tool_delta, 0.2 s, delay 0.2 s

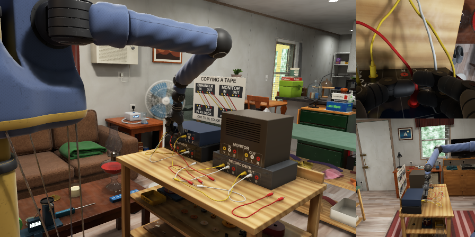R -13 400 1645, -7 95 31, -62 -28 73, 0, tips 0 -13 157, 15 5 159, -15 13 159. Base. Camera 1319, 1 18 98, 100 -3 0

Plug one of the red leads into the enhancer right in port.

R501500501500500500520t500490503i500517501m500509501 B500500500
